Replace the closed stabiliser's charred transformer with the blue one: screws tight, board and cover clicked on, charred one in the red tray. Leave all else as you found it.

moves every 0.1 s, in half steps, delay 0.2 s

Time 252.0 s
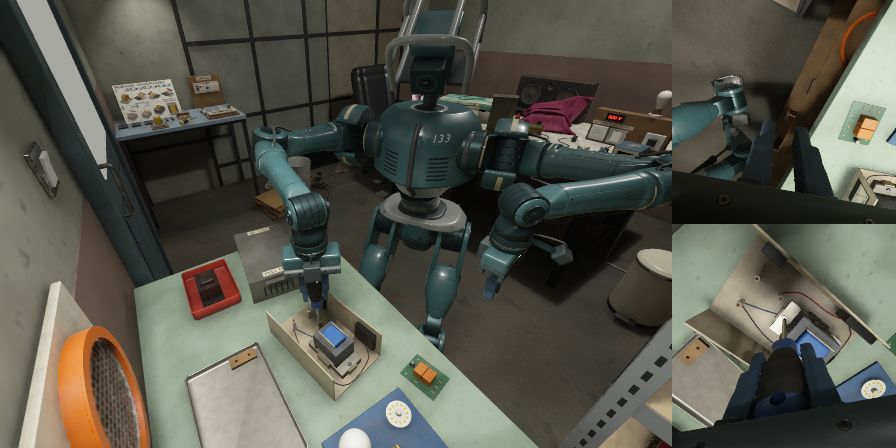C534 R482629369500600500595500531031e454568439 L575626368499600500428500431017e650566378

R500500500498384499500e501500498
R500500500498382499500
R500498500498382501500
R502500501499384502500
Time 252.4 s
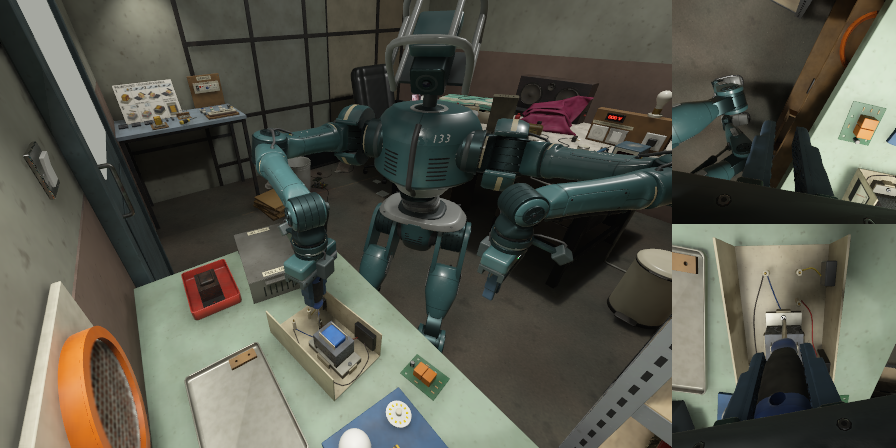C534 R482629369500600500537500593031e454569439 L575626368499600500428500431017e650566378

R502500501500382500500
R502500501500382500500
R499500502498382499500
R499502502498390499500
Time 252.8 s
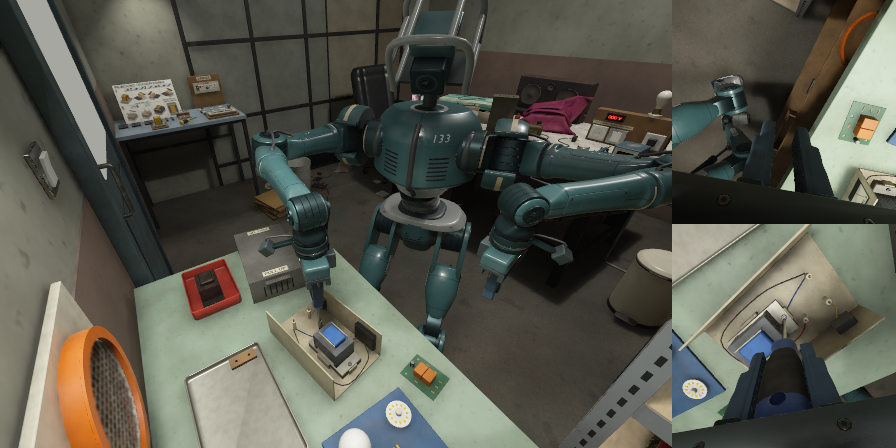C534 R482629369500600500453500588031e454571438 L575626368499600500428500431017e650566378

R500510500500432500500
R500516500
R502512501500496500500
hold
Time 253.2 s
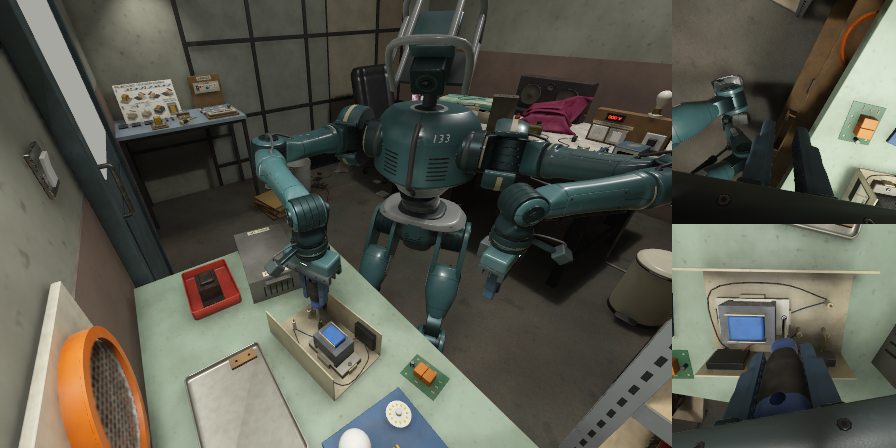C534 R482630369500600500415500553031e453573439 L575626368499600500428500431017e650566378

hold
R500510500501546498500
R500510500502590499500e502492499
R501510498502608499500e502492501
